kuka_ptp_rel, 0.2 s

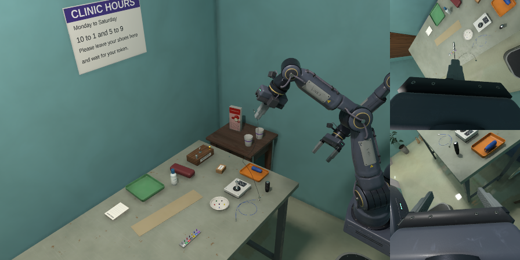R joints -10 27 -15 123 67 38 57, 418 -65 953, 22 72 -65, 89 -42 -16, 110. L joints -37 26 -92 35 22 98 103, 469 433 1380, 42 24 -87, -54 -71 -46, 0. Torso joints 519. Base. Camera -231 1359 1994, 66 -56 -50, -67 -74 -7

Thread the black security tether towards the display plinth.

SET_base({forward 1.6, left -1.6, turn_left 0.10})
